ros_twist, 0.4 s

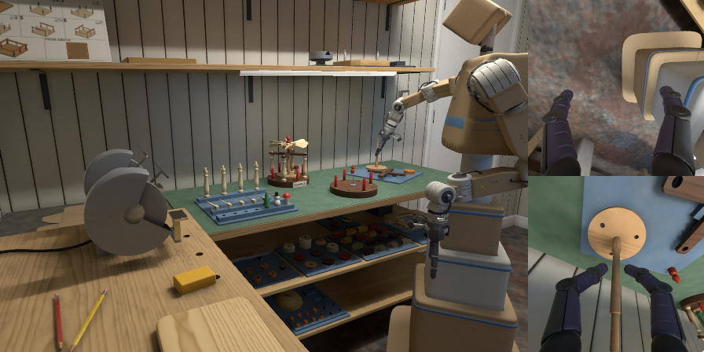R 408 -689 882, 37 -3 -93, 8 100 0, 24, tips 0 -20 146, 0 20 147. L 130 290 705, 0 0 -100, 0 -100 0, 126, tips 0 75 146, 0 -74 147. Base. Camera 219 1458 1263, 38 -89 -24, -92 -39 -1

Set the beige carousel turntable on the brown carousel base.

right_twist: {linear: {x: 0.000, y: 0.000, z: 0.000}, angular: {x: 0.00, y: 0.00, z: 0.00}}
right_gripper: {position: 0.005}
right_thumb: {thumb_x: 0.000, thumb_y: 0.014, thumb_z: 0.000}
right_index: {index_x: 0.000, index_y: -0.010, index_z: 0.000}
left_twist: {linear: {x: 0.000, y: 0.000, z: 0.000}, angular: {x: 0.00, y: 0.00, z: 0.00}}
left_gripper: {position: 0.126}
left_thumb: {thumb_x: 0.000, thumb_y: 0.000, thumb_z: 0.000}
left_index: {index_x: 0.000, index_y: 0.000, index_z: 0.000}
cmd_vel: {linear: {x: 0.000, y: 0.000}, angular: {z: 0.000}}
